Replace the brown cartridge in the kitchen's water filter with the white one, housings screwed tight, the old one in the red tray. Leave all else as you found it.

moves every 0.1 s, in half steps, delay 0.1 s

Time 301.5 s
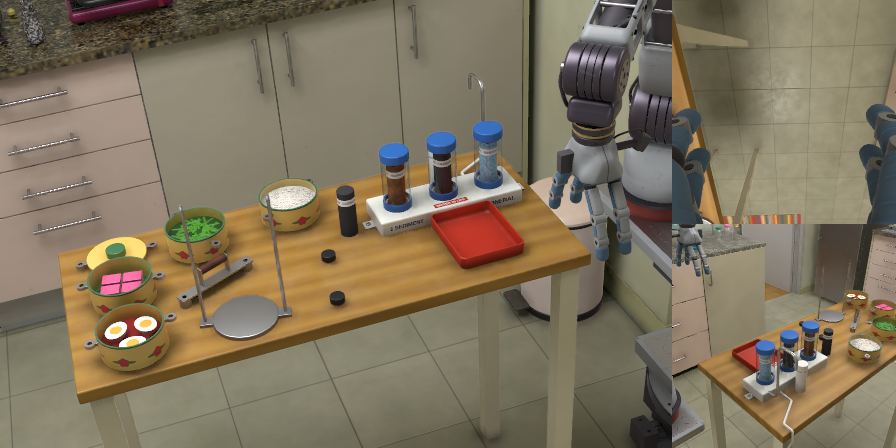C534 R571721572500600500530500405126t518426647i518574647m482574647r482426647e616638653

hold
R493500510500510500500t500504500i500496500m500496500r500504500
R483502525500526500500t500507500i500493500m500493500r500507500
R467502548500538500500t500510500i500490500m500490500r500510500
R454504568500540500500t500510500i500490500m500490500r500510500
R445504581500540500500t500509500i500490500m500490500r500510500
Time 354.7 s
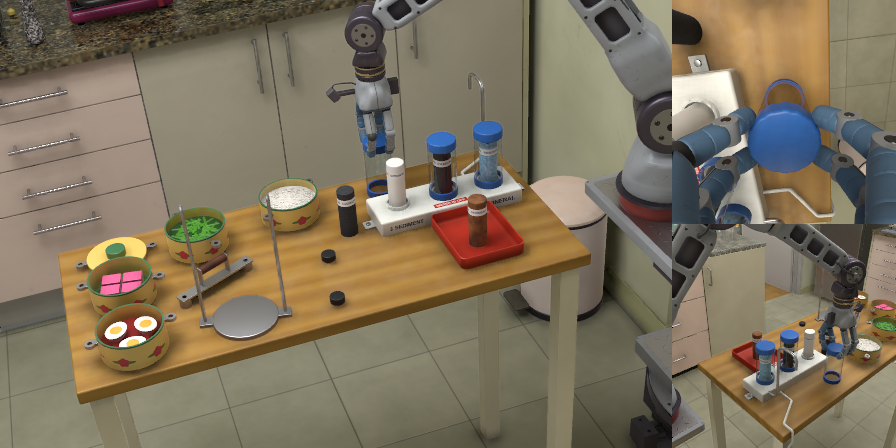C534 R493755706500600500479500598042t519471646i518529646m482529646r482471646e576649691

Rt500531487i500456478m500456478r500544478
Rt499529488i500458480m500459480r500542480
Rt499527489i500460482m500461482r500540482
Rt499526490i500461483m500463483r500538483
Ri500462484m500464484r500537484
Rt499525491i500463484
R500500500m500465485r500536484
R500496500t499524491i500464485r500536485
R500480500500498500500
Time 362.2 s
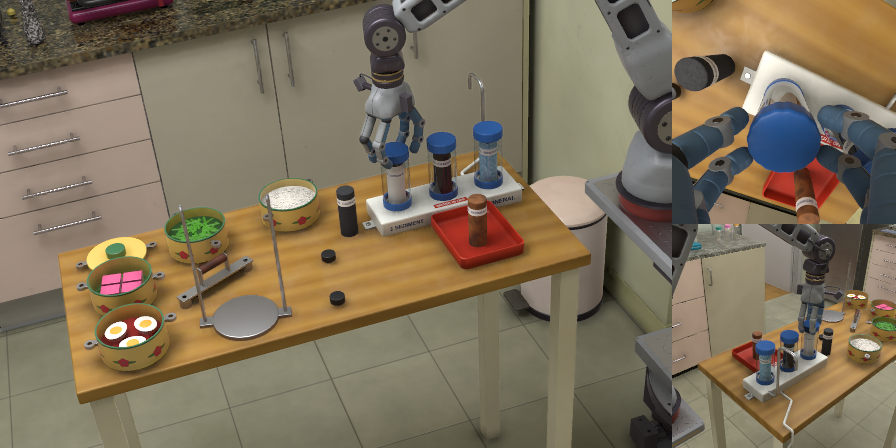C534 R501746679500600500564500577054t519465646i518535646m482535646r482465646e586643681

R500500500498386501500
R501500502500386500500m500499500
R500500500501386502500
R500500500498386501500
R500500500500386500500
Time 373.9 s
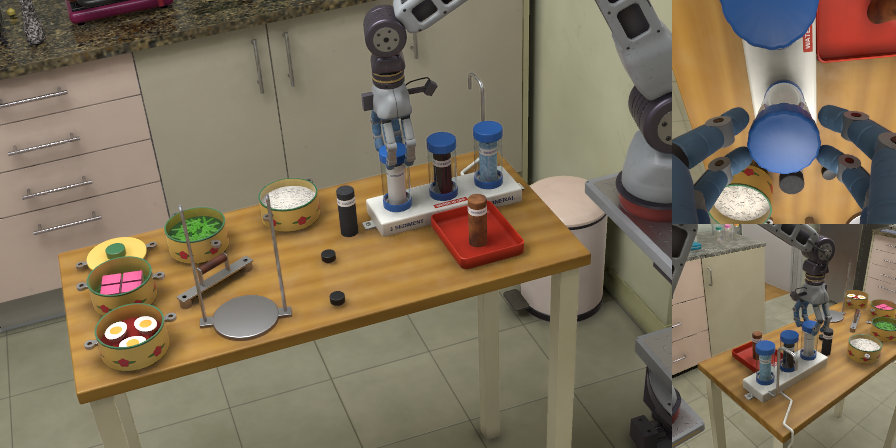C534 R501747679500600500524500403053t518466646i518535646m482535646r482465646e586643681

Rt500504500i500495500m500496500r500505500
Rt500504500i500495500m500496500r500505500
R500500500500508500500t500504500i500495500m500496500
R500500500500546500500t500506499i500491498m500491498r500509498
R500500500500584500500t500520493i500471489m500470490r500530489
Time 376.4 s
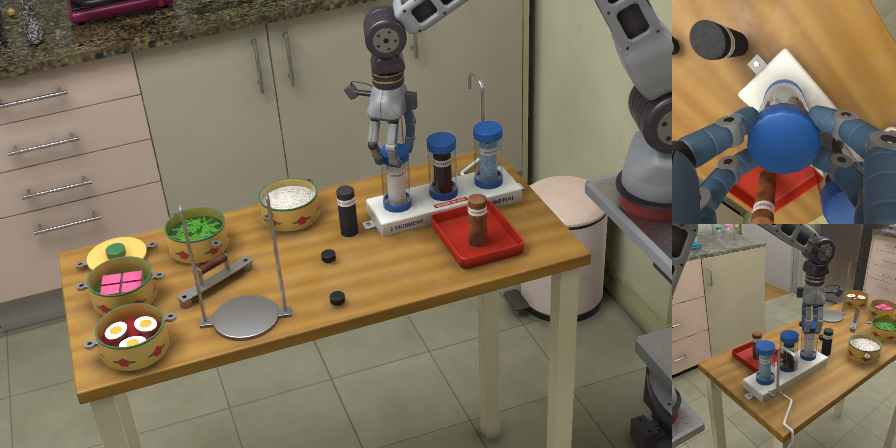C534 R501747679500600500548500588036t519474645i518527646m482527645r482473646e586643681

R502498499500538500500
R502498499500526500500
R502498499500522500500
R502498499500522500500
R502498499500524500500
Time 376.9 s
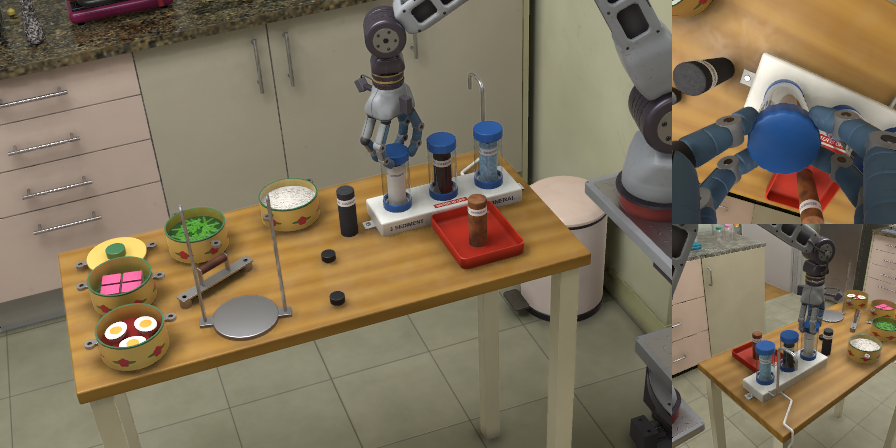C534 R501747680500600500575500566036t519474645i518526646m482528645r482473646e586643681

R502498499500522500500
R502498499500518500500
R500500500500500500500
hold
hold
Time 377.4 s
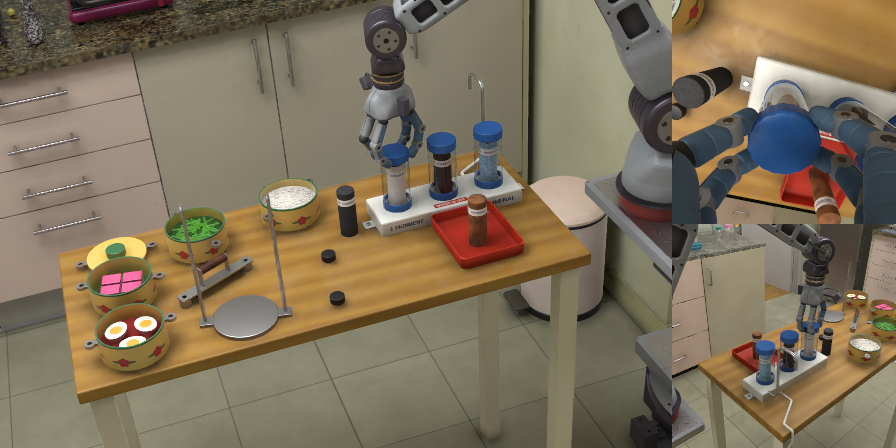C534 R501747680500600500582500558036t518474645i518526646m482528645r482473646e586643681

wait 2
Rt499532485i501454474m501453474r501546474
Rt500516495i500475492m500475492r500525492
Rt501500500i500499500m500499500r500501500
Rt500499500i500500501m500500501r500500501
Ri500501500m500500499r500500499
Rt499500500m500500499r500500499
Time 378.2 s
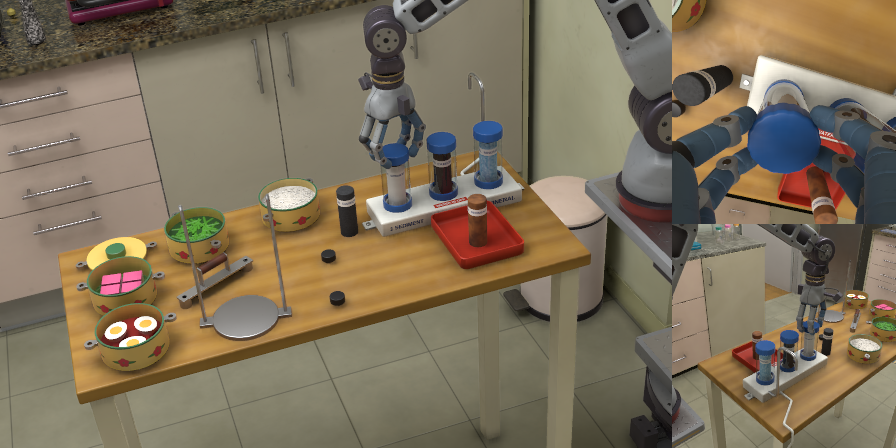C534 R501747680500600500581500558041t519471646i518528646m482530646r482471646e586643681

R500498500t500500499i500501499m500500499r500499499
R500486500t500496500i500505500m500504500r500495500
R500470500t500490501i500511500m500509501r500490501
R500448500t500486501i500514500m500513501r500487501
R500434500t500487501i500513501m500513501r500487501
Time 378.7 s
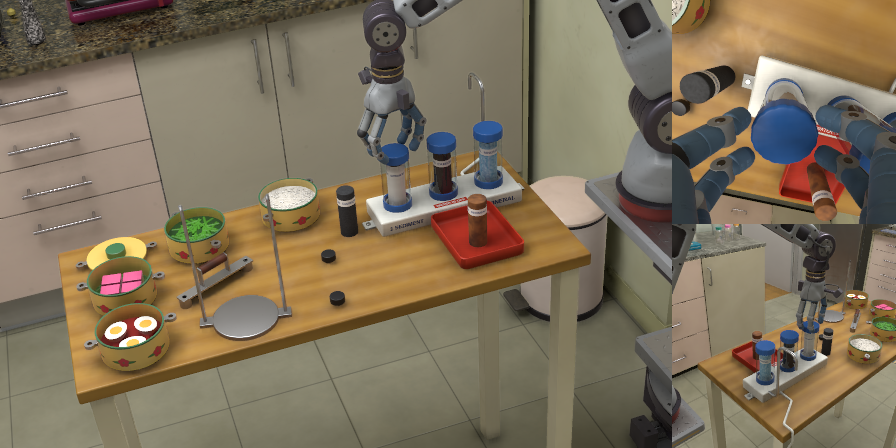C534 R501743680500600500582500557055t519465646i518535646m482536646r482464646e587643681

R500428500t500490500i500510500m500510500r500490500
R500432500
R500446500
R500464500
R500482500
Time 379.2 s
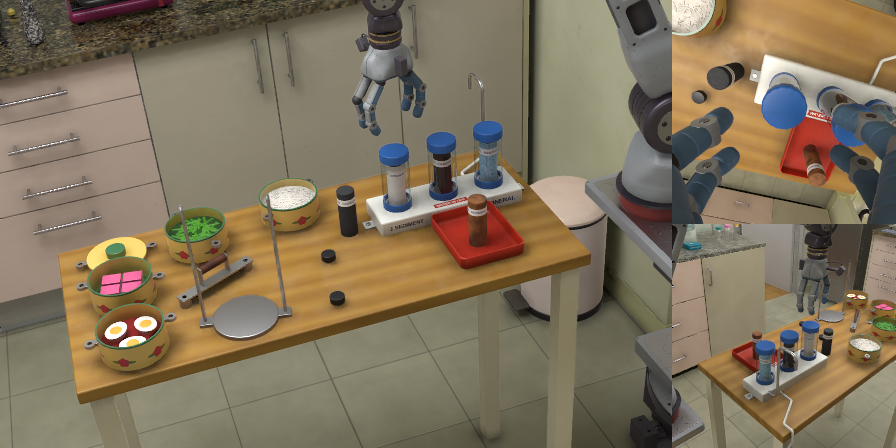C534 R501726680499600500582500557079t519452646i518547646m482547646r482453647e592640681

R500494500
hold
R500500500
hold
hold
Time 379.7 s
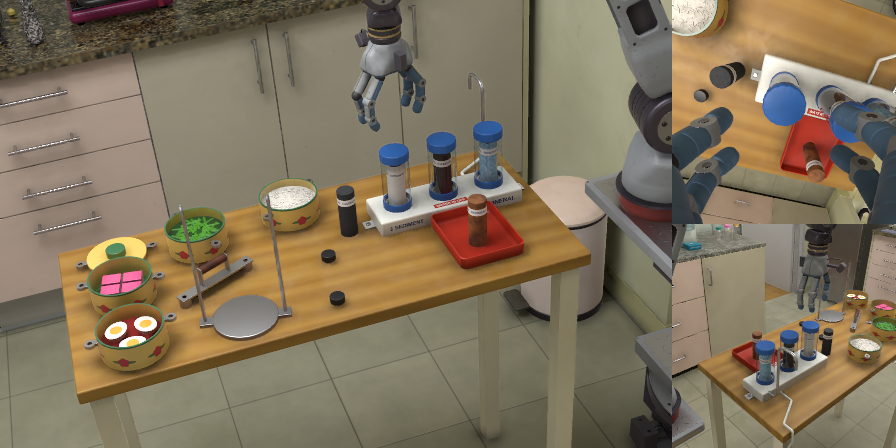C534 R501725680500600500582500557079t519452646i518548646m482548646r482452646e593640681

hold
hold
hold
hold
hold
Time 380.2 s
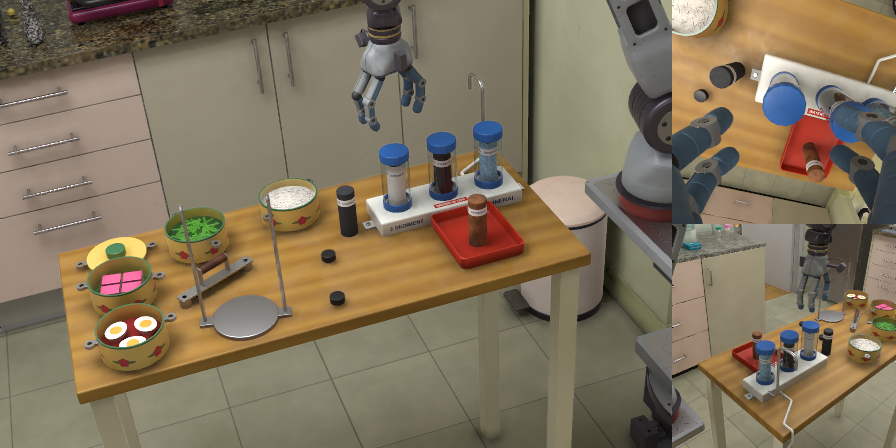C534 R501725680500600500582500557079t519452646i518548646m482548646r482452646e593640681

done
